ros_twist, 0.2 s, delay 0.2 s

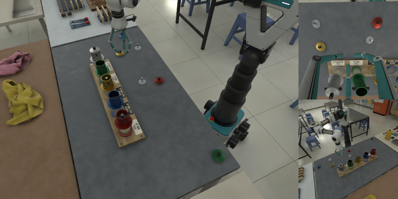R 444 -561 158, 1 0 -100, 81 59 1, 39, tips 0 -26 200, 23 13 200, -22 13 200. Base. Camera 998 184 860, -44 -44 -78, -69 73 -2

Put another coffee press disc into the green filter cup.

twist: {linear: {x: -0.196, y: -0.096, z: -0.075}, angular: {x: 0.00, y: 0.00, z: 0.00}}
gripper: {position: 0.039}
thumb: {thumb_x: 0.000, thumb_y: 0.000, thumb_z: 0.000}
index: {index_x: 0.000, index_y: 0.000, index_z: 0.000}
middle: {middle_x: 0.000, middle_y: 0.000, middle_z: 0.000}
cmd_vel: {linear: {x: 0.000, y: 0.000}, angular: {z: 0.00}}
